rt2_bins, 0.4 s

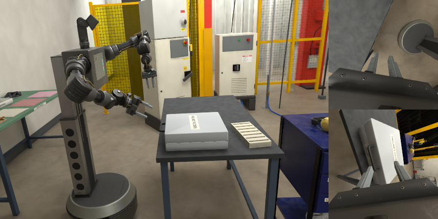R 478 -303 192, 82 21 -53, 54 0 84, 60. L 461 159 242, 8 0 -100, -96 -26 -8, 28. Base. Camera 658 -1725 662, -5 95 -31, 100 4 -6

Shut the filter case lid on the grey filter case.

1 128 128 128 128 128 128 116 128 128 128 128 128 128 190 128 128 128
